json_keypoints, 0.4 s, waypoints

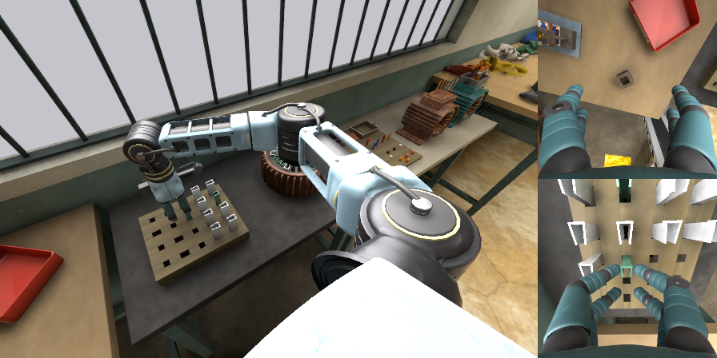R 522 -169 96, 0 0 -100, -96 29 0, 16, tips 19 -16 131, 19 16 131, -19 17 131, -19 -17 131. L 511 295 287, 0 0 -100, 0 -100 0, 112, tips 19 66 131, 19 -66 131, -19 -66 131, -19 66 131. Base. Head -49 46. Camera 107 -60 587, 45 -52 -72, -75 -66 0
{"right": {"points": [521.8, -168.9, 215.6, 538.8, -173.9, 95.6, 504.4, -163.7, 95.6], "thumb": [18.7, -16.2, 130.8], "index": [18.6, 15.8, 131.0], "middle": [-18.6, 16.6, 130.7], "ring": [-18.6, -16.7, 130.6]}, "left": {"points": [510.9, 295.3, 406.8, 510.7, 229.4, 286.9, 510.7, 361.1, 286.7], "thumb": [18.6, 66.1, 131.0], "index": [18.6, -66.1, 131.0], "middle": [-18.6, -66.1, 131.0], "ring": [-18.6, 66.1, 131.0]}, "base": [0.0, 0.0, 0.000], "head": [-0.853, 0.808]}

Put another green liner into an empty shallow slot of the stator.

{"right": {"points": [521.8, -168.8, 215.6, 535.9, -173.0, 95.6, 507.4, -164.5, 95.7], "thumb": [18.7, -14.1, 130.9], "index": [18.6, 13.1, 130.7], "middle": [-18.6, 10.8, 131.2], "ring": [-18.6, -11.2, 131.1]}, "left": {"points": [510.9, 295.5, 406.7, 510.8, 229.5, 286.8, 510.7, 361.2, 286.7]}, "base": [0.1, 0.0, 0.000], "head": [-0.851, 0.807]}
